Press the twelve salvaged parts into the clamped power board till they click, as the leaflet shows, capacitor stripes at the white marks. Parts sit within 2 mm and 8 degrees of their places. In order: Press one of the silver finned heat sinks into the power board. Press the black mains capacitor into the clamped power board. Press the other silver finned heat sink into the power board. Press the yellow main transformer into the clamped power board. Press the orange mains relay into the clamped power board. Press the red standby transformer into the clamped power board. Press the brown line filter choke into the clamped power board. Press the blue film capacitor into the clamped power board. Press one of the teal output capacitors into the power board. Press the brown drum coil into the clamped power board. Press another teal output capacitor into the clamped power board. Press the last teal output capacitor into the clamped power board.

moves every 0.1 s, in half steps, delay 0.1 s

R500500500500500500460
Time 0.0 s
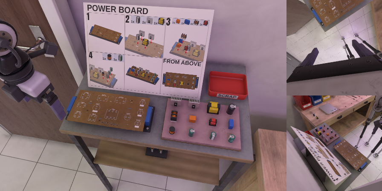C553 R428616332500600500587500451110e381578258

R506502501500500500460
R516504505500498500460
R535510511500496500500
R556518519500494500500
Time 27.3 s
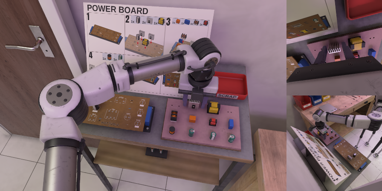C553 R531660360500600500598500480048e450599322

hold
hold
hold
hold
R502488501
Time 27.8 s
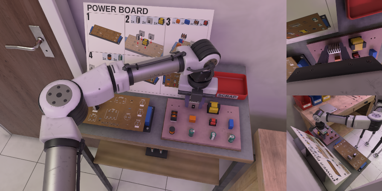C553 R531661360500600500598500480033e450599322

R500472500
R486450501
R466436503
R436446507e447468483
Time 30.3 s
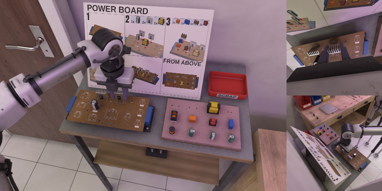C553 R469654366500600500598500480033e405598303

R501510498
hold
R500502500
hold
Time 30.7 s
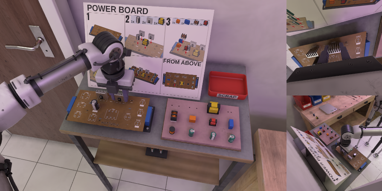C553 R469656366500600500598500480033e405598303

hold
R500506500
R500512500
R500516500
R500520500
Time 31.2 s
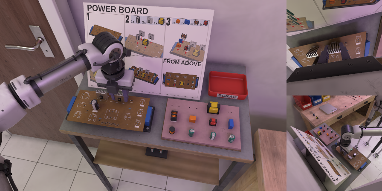C553 R469656366500600501598500480033e405598303

R500522500
hold
hold
R500508500
R500498500
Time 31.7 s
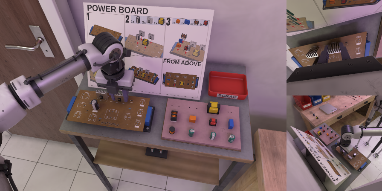C553 R469656366500600501598500480033e405598303

R501496498
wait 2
R500496500500500500510
R500498500500500500509
hold
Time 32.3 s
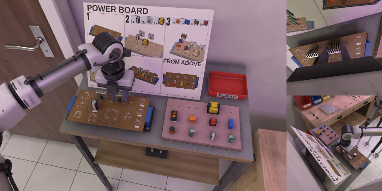C553 R469656366500600501598500480033e405598303

hold
hold
hold
hold
R500488500
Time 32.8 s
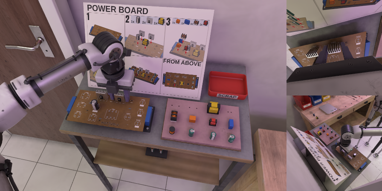C553 R469656366500600501598500480042e405598303

R500472500
R503448499e505470496
R513432498500500500510e513462501
R548442493e532470516
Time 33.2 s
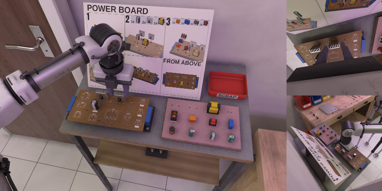C553 R469647366500600501598500480042e405595303

R583464488e548476528
R602486488e561488538
R607498488e566494538
R606506485e568498537
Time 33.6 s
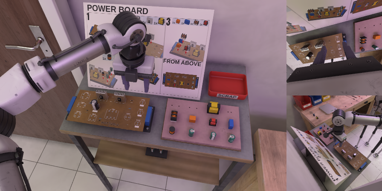C553 R488641364500600500598500480052e415590308

R606508485e572498535
R608508486e576500533
R608506486e578504529
R608506486e583502525
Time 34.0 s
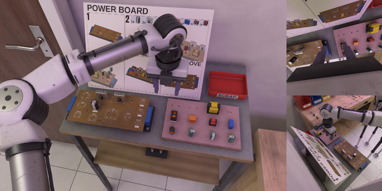C553 R511642361500600500598500480052e431589316

R605508487e586506522
R605512487e587510518
R603518486e587512514
R590530488e576518509
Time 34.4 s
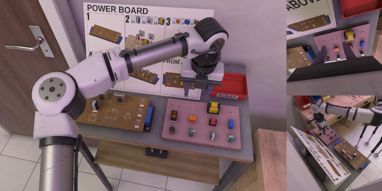C553 R534644358500600500598500480052e450590321

R570540492e557520505
R540538495
R515528497
R503516499
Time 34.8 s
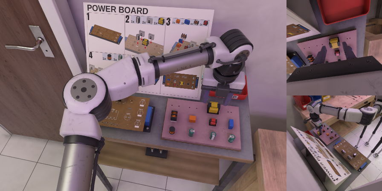C553 R547652356500600500598500480052e464594322

hold
hold
hold
R500512500
R500524500
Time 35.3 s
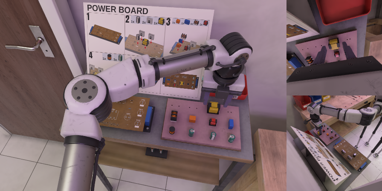C553 R547653356500600500598500480052e464596323

R500530500
R500530500500500500474
R500520500
R500510500
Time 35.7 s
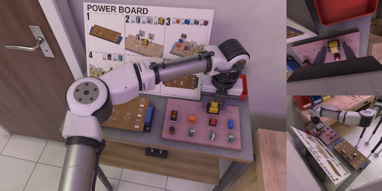C553 R547659356500600500598500480052e464599323

hold
hold
hold
hold
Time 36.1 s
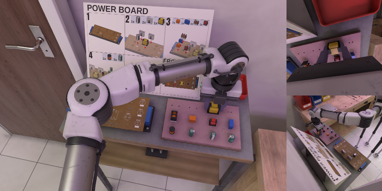C553 R547660356500600500598500480038e464600323

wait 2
R500488500
R497474501e498480496
R487452499e485468494
R470436499e472466493
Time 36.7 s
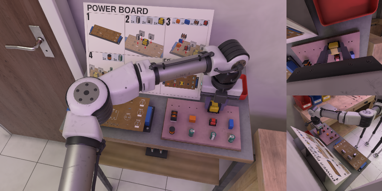C553 R547658356500600500598500480037e464598323

R439444497e442470492
R410462496e414478489
R395480497e401486484
R392494495e399492478
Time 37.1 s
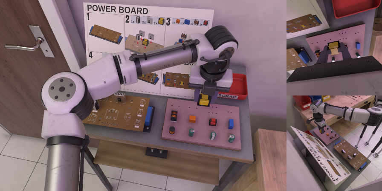C553 R535647356500600501598500480037e452591321

R390500494e404494474
R390500494e405496468
R390500494e406504464
R392500495e410504459
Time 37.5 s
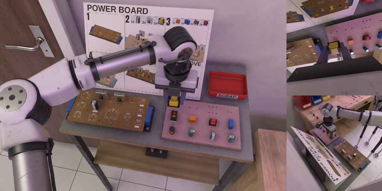C553 R511646354500600501598500480037e430590315

R392500495e416500453
R392500495e419500448
R391500497e424506447
R394504496e430508445
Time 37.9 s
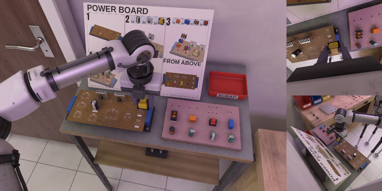C553 R487646353501600501598500480037e411590305

R404510495e440510449
R419516497e450510455
R445520498
R473520498
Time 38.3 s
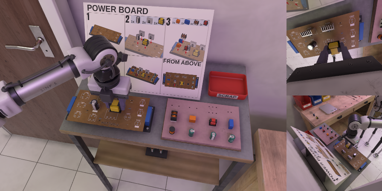C553 R466648352501600501598500480037e397593294

R491514499
hold
hold
hold
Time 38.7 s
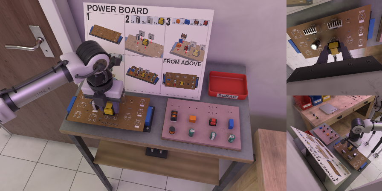C553 R462651352500600501598500480037e395594292

R502508501
R502518501
R500518500
R500514500
R500512500
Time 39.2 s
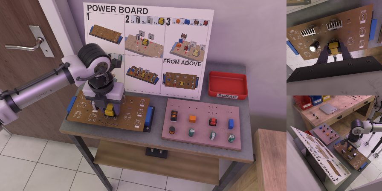C553 R462654352500600501598500480037e395596293

R500510500
R500506500
hold
hold
